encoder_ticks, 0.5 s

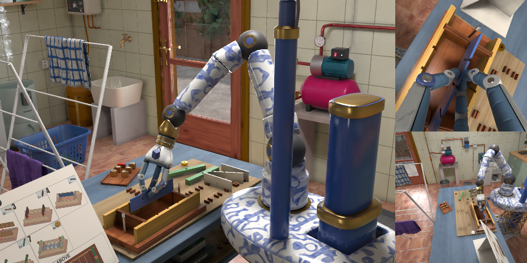R joints 23 32 62 126 5 26 14, 342 303 123, -12 52 -85, 97 24 0, 0, tips 0 -10 146, 5 4 145, -6 4 145. Torso joints 508. Base. Camera -812 1000 785, 75 -58 -33, -62 -78 -2
2308,2415,2750,3482,2108,2346,2204,0,0,-10,146,5,4,145,-6,4,145,508,0,0,2048

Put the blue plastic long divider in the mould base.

2292,2413,2736,3484,2101,2338,2210,11,0,7,136,-15,-8,131,14,-8,130,508,0,0,2048
